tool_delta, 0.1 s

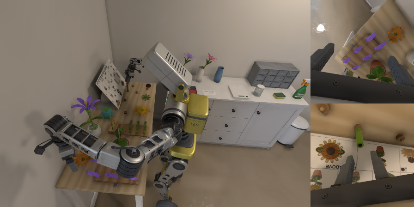R -229 917 1329, -34 93 -16, 41 0 -91, 34. L -331 681 402, 0 100 0, -45 0 89, 110. Base. Camera 1031, 3 66 75, 100 -4 0

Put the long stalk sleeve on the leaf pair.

R503500506500500500500 L500500500 B500500500
